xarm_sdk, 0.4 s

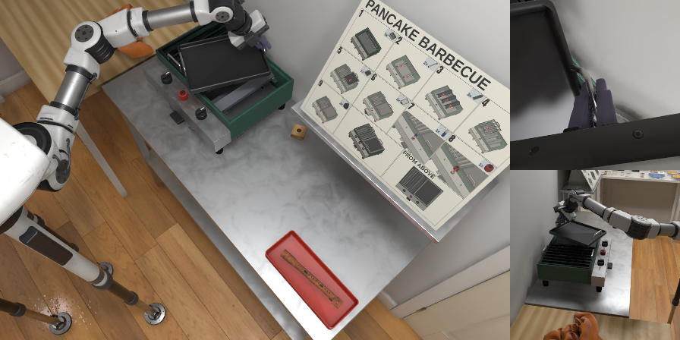R 932 -202 232, 47 -34 -82, 63 -52 58, 5. Base. Camera 158 -706 1133, 39 27 -88, 58 -82 0
arm.set_servo_cartesian([932.3, -202.4, 232.1, 144.6, -1.6, 51.8])
arm.set_gripper_position(42)
base.move(0.0, 0.0, 0.0)

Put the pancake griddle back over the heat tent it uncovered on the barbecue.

arm.set_servo_cartesian([958.0, -210.8, 232.0, 145.8, -2.2, 70.9])
arm.set_gripper_position(1)
